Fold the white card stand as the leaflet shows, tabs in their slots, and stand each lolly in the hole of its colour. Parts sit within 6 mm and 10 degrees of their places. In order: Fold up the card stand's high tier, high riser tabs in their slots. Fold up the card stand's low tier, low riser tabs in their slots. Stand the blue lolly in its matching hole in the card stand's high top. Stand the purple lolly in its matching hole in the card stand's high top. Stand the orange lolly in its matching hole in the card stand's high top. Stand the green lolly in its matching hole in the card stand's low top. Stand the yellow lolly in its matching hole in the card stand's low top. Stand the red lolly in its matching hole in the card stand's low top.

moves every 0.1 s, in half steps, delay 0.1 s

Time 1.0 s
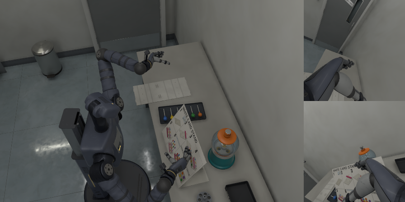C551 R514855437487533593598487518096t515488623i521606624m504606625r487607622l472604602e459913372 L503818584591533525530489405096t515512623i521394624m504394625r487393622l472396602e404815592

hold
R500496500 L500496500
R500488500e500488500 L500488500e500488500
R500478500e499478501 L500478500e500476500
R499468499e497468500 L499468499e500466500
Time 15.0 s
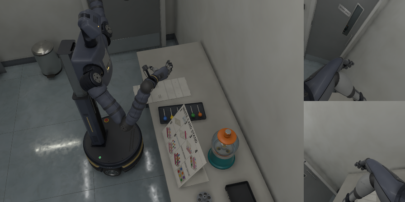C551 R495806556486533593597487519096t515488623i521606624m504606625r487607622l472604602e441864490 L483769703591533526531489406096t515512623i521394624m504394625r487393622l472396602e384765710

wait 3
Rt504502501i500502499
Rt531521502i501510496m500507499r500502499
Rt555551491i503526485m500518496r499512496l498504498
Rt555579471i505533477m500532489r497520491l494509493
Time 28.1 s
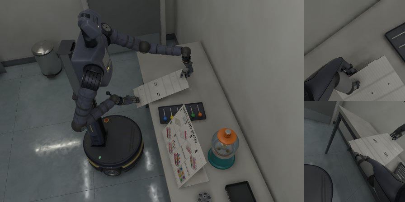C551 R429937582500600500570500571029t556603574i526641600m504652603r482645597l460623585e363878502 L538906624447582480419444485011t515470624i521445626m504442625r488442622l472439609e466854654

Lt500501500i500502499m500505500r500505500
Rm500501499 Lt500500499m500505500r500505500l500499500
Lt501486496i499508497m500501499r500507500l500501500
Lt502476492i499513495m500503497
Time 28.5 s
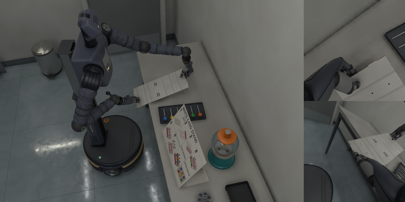C551 R429937582500600500570500571029t556603574i526641600m505654602r482645597l460623585e363878502 L538906624447582480419444485007t515470624i521447625m504448625r488448622l472442609e466854654

Lt503470488i499517493m500504496
Rm499500499 Lt503473489r501505497l501503499
R500498500 Li500516493r501507497
R500480500 Lr501506497
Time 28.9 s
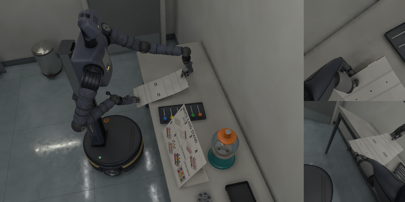C551 R429937582500600501570500571029t556603574i526641600m504654602r482645597l460623585e363878502 L537906624446582480419443485000t514465623i517450624m504450623r487451622l472444609e466854654

R502460500m500501498 Lt505474489m501503499
R520454504502498498500m500503496 Ll499500500
R543458509505496494500m500503496
R569472513507496493500 L500500500
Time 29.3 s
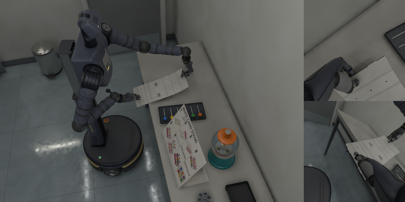C551 R432929582501600502569498572028t556603574i526642600m504652605r482645597l460623585e364878502 L537906624446582480419443485000t514465624i518451624m505450623r487451622l472445609e467853654

R586486519511496491500 Ll501501500
R592494520513496489500
R592494520513494489500
R591494518513494489500
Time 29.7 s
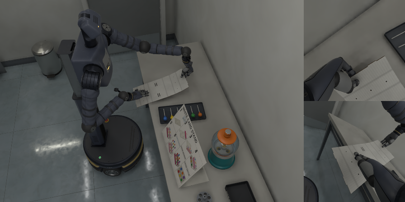C551 R451926587508599510566487574028t556603574i526642600m504651605r482645597l460623585e378883503 L538906624446582480419443485000t514465624i518451624m505450623r487451622l472445609e466854654

R591494518513496489500
R589498517511496489500
R581502517511496489500
R555514512 Lr501506497l499500500
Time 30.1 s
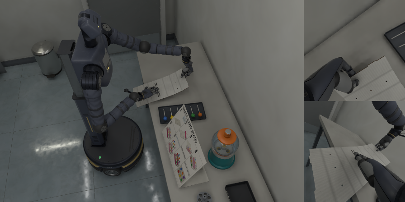C551 R469925590514597518563477575028t556603574i526642599m504651605r482645597l460623585e395885503 L538906624446582480419443485000t514465624i518451624m505450623r487452622l473445609e466854654

R528528505502500496500i500501499 L500500500500498498500
R512536503 L498510500503498492500
R506536503i501502497 L496520500504500482500
R506536501i500501498 L490522499505500474500
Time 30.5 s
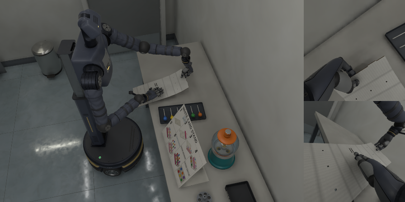C551 R477931592517596521561473574029t556603574i526642599m504651605r482645597l460623585e401885505 L537908624450584480417447484000t514465624i518451624m505450623r486452622l471445609e466855654

R508538501 L484514498505500470500e447552529
R508538501i500500499m500502497 L472490495507500471500
R506538501i500501499m500502497 L465464492507498473500m499502499l501501500
R502536500i501502497 L469460493504500478500
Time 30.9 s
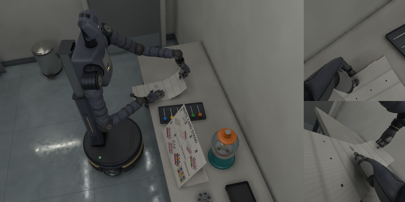C551 R479938593518596521561472574028t556603574i526641600m504652604r482645597l460623585e403886506 L535909624466593483409463483000t514465623i518451625m505450623r486452622l471445609e455865660

R498534498i500502498m500500498 L479474494501500486500
R498510498i500501499m500496503 L496498498
R500484498i500500499m500496503 L510518501500500502500t504476490i501516493m501501499r502506497
R508462501i501499500m500496503r500499502 L518528502499500506500
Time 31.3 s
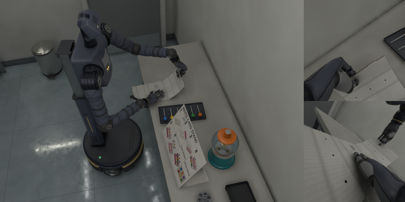C551 R479940593520595524560469574031t556603574i526645596m505654601r482646596l460623585e403886506 L531904623477596485405475482000t514464623i518451625m504450623r486452622l472446609e449868665

R516450502i501501498m499500497 L520530502499500506500
R539458508i500502497m499503495 L518526502500500504500i498512495l500501500
R559478512i500502498m500503496 L516524504500500504500
R557492512m500501499 L516522504
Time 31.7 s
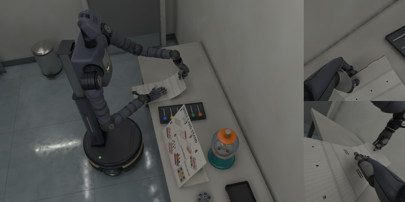C551 R483932593518596521561472574029t556603574i527642598m504652603r483645597l460623585e407885507 L534909624473595484406471482000t516465624i522450625m505450623r487452622l472446609e452867662

R541498508i500502497 L512516503t502475490i499516493
R522516502i500502497 L498506498503500492500i499518492l501502499
R506536499i500501499 L486496497504500484500
R498550500i500499501 L480494498505498476500i498515493r502506497
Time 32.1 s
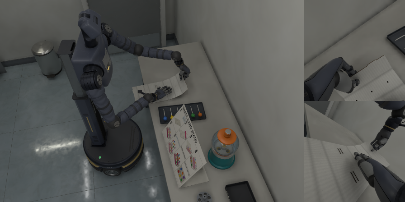C551 R493934595517596521561473574031t556603574i527645595m504653602r482645598l460623585e416884510 L536912624474595485406472482000t515465624i522450625m505450623r487452622l472446609e453866661

R498554502 L478494498505498472500i497513494m500502500
R498550500i500499501 L482496496505500476500i496511495l500500501
R498548498498498504500m500496505 L488496497504500484500i495509496
R496540498t499500500m501495507r501496505 L496498500503500492500t501476490i497512494r502507496l500501500
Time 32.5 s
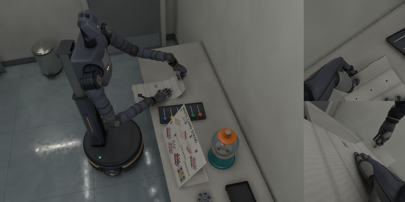C551 R493941596521595524560468573034t556604574i527647593m504658596r482649593l460623585e416884511 L532910623491599488402488481000t516464624i522450625m504450624r487451622l472446609e445871665

Rm501494508r501495506 L502500500i498514493l501502499
Rt499500501m501493509r501494507
Rt498500501i501495506m501494508r501493507l500498502 Li496512495r501507496
Ri501494507r501493508
